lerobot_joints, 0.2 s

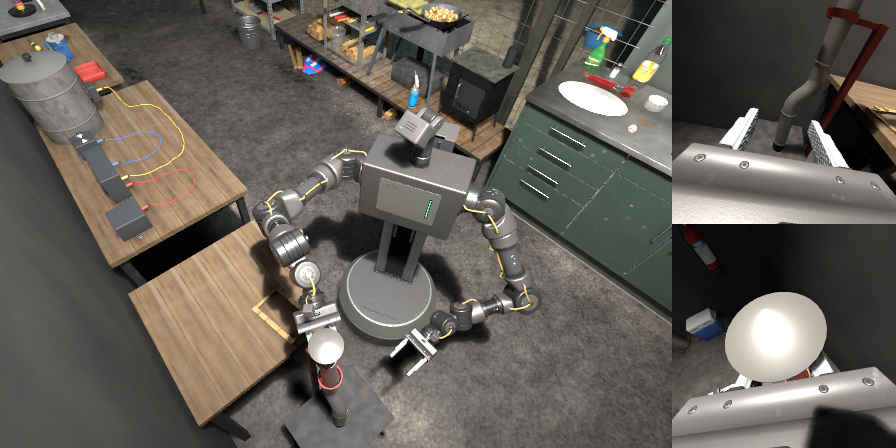R joints 96 19 -62 74 -65 -13 -83, 734 -41 1166, 61 56 -56, 66 -75 -2, 47. L joints 21 42 -59 112 18 -25 -141, 569 160 812, 86 -46 -21, -47 -88 0, 70. Torso joints 674. Base. Camera 995 91 2109, -55 -23 -80, -39 92 0
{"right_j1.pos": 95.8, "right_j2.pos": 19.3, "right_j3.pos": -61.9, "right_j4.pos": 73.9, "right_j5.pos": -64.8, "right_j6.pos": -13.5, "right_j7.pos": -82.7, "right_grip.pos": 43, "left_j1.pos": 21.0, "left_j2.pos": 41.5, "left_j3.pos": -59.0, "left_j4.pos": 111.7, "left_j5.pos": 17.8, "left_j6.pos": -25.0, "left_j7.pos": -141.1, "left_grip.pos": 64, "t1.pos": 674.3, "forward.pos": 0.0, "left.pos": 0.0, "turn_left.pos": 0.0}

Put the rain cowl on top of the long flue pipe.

{"right_j1.pos": 95.1, "right_j2.pos": 19.6, "right_j3.pos": -62.0, "right_j4.pos": 74.6, "right_j5.pos": -64.3, "right_j6.pos": -13.8, "right_j7.pos": -82.8, "right_grip.pos": 34, "left_j1.pos": 21.0, "left_j2.pos": 41.5, "left_j3.pos": -59.0, "left_j4.pos": 111.7, "left_j5.pos": 17.9, "left_j6.pos": -25.1, "left_j7.pos": -141.2, "left_grip.pos": 64, "t1.pos": 674.3, "forward.pos": 0.0, "left.pos": 0.0, "turn_left.pos": 0.0}
